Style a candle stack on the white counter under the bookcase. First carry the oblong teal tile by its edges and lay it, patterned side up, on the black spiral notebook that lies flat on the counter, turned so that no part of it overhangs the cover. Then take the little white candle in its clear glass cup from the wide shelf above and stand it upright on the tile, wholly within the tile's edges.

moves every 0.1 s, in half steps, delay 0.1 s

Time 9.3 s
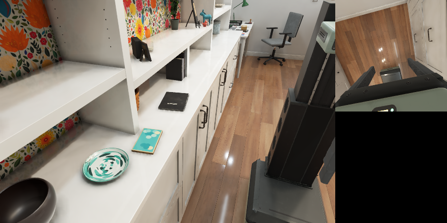C532 R585582312500600500408500540110e600515331

hold
R490500510497500500500
R476500524495500496500
R455498543491498495500
R439498558485498494500
R429496568482498494500
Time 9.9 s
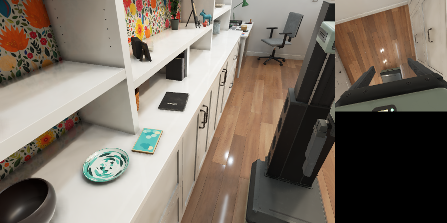C532 R579582318503600495408505539110e595515338

R426494571484498495500
R426494571485498497500
R426494571486498498500
R426492571484498499500
R424492572484500499500
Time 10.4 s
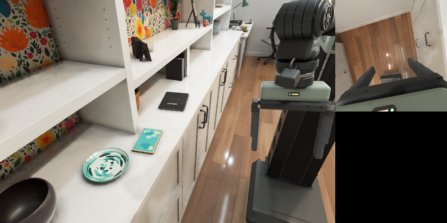C532 R559581337507598480408514536110e576515363

R424492572486500501500
R423492570487498503500
R423492570488498504500
R424492572488500504500
R426492571489500506500
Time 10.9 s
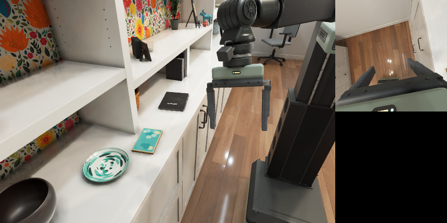C532 R539578357506594467407517532110e558515388

R424492572489498506500
R424492572492498506500
R424494572492498506500
R423492570493500508500
R423492573493500508500
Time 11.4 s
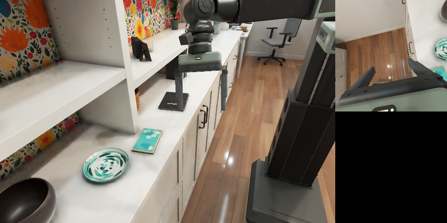C532 R519576376502591459406515529110e542515409

R424494572495498509500
R424496572495498509500
R424496572495498509500
R424496575497498510500
R424496575497498510500
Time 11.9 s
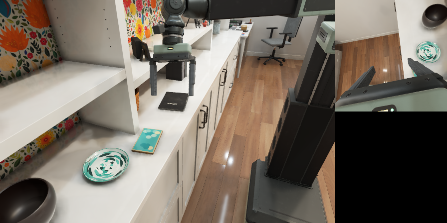C532 R498575396496589454404509527110e527515429

R423496573499496508500
R427498569499496508500
R434498564502498509500
R447498552502498509500
R460500539
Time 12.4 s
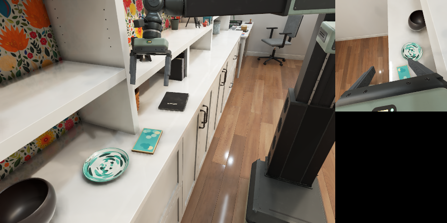C532 R479574415491588453403502524110e511515446

R476502524500500503500
R489500509
hold
hold
hold
